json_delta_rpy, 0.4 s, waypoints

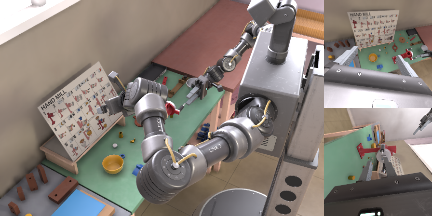R 388 -188 821, 32 94 -14, -6 17 98, 34. L 511 272 1116, 60 -45 -66, -60 -80 0, 110. Base. Camera 37 1094 1908, 27 -71 -65, -93 -36 0

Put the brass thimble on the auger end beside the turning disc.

{"right": {"position": {"x": 9.9, "y": -7.3, "z": -17.8}, "rotation": {"roll": -23.5, "pitch": -5.3, "yaw": 8.6}}, "left": {"position": {"x": 0.0, "y": 0.1, "z": 0.0}}}
